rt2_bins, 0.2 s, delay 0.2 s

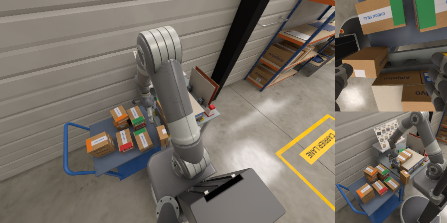R 495 51 279, -20 3 -98, 96 -20 -20, 134, tips 0 -80 176, 30 77 178, 0 77 179, -30 77 178. Base. Camera 5 127 1002, 51 -24 -82, -42 -91 0

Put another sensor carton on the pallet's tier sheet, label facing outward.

0 115 149 127 127 127 67 31 128 128 128 128 128 128 128 128 128 128 128 128 128 128 128
